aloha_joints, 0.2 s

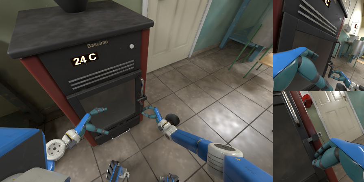R joints 38 15 -82 39 -126 -43 -108, 581 54 348, 13 96 -26, 96 -5 28, 8, tips 15 35 125, 21 59 125, 4 58 125. L joints -38 19 6 129 82 -31 0, 381 223 520, 43 -78 -45, -90 -38 -21, 96, tips 15 12 123, 21 -106 124, 4 -106 125. Torso joints 262. Camera 129 15 1051, 66 13 -74, 20 -98 0
[-0.669, 0.326, 0.100, 2.245, 1.438, -0.538, 0.001, 1.00, 0.015, 0.012, 0.123, 0.021, -0.106, 0.124, 0.004, -0.106, 0.125, 0.660, 0.255, -1.438, 0.684, -2.208, -0.752, -1.877, 0.09, 0.015, 0.035, 0.125, 0.021, 0.059, 0.125, 0.004, 0.058, 0.125, 0.262]

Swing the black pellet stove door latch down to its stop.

[-0.669, 0.326, 0.100, 2.244, 1.440, -0.538, 0.000, 1.00, 0.015, 0.012, 0.123, 0.021, -0.106, 0.124, 0.004, -0.106, 0.125, 0.662, 0.244, -1.440, 0.683, -2.211, -0.746, -1.883, 0.07, 0.015, 0.036, 0.125, 0.021, 0.055, 0.125, 0.004, 0.058, 0.125, 0.262]
